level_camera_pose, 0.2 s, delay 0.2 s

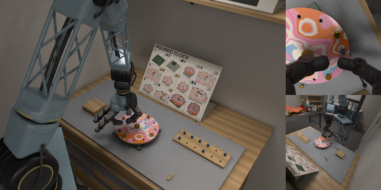R -66 812 880, 0 100 1, -97 1 -23, 13, tips 0 -19 157, 30 124 157, 0 17 160, -30 125 157. Camera 1778, 1 59 80, 100 -2 0
R484703470500600501403501477013t500500500i500500500m500500500r500500500

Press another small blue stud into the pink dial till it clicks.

R507701469500600500403500525013r500500501
